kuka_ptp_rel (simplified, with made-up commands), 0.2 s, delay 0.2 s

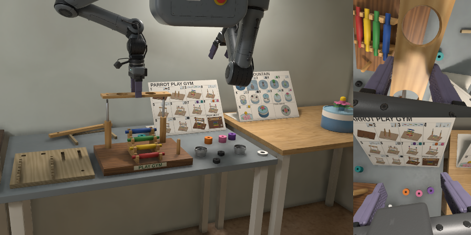R joints -6 -8 6 139 22 -107 -48, 408 -257 435, 47 17 -87, 34 -94 0, 94. L joints 74 41 -112 127 -70 -29 90, 278 176 278, 0 0 -100, 99 12 0, 59. Torso joints 738. Base. Camera -1261 386 615, 93 -24 -28, -24 -97 3

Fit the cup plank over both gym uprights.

L: PTP_REL {A1 -1.63, A2 0.33, A3 -0.33, A4 -1.92, A5 2.42, A6 -0.71, A7 -2.98}
L: GRIP(49.3)
